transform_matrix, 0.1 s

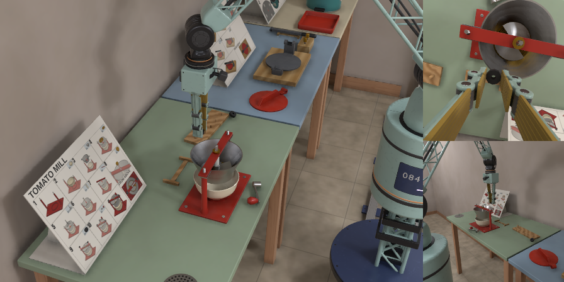R 374 -699 232, -1 -1 -100, 100 7 -1, 29. Base. Camera 1757 -106 1270, -75 -30 -59, -37 93 0
matrix: -0.071 0.997 -0.006 0.374 0.997 0.071 -0.011 -0.699 -0.011 -0.007 -1.000 0.232; gripper: 0.029
base: 0.000 0.000 0.000

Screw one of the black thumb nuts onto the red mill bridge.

matrix: -0.175 0.985 -0.001 0.422 0.985 0.175 0.000 -0.674 0.000 -0.001 -1.000 0.246; gripper: 0.017
